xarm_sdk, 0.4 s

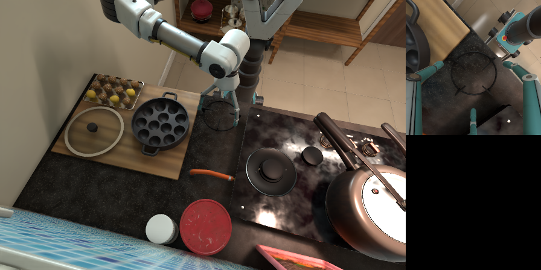R 417 -133 62, 0 0 -100, -18 98 0, 166, tips 0 -90 199, 77 45 200, -78 45 200. Base. Camera 909 -160 759, -46 -4 -89, -13 99 2
arm.set_servo_cartesian([417.1, -133.5, 62.1, -179.7, -0.1, -169.6])
arm.set_gripper_position(808)
arm.move_thumb(0.0, -89.7, 199.2)
arm.move_index(77.2, 44.8, 199.9)
arm.move_middle(-77.6, 44.6, 199.7)
base.move(0.0, 0.0, 0.0)

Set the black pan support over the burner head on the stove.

arm.set_servo_cartesian([417.2, -132.4, 50.6, -179.8, -0.1, -169.6])
arm.set_gripper_position(807)
arm.move_thumb(0.0, -89.8, 199.1)
arm.move_index(77.1, 44.8, 200.0)
arm.move_middle(-77.2, 44.0, 199.8)
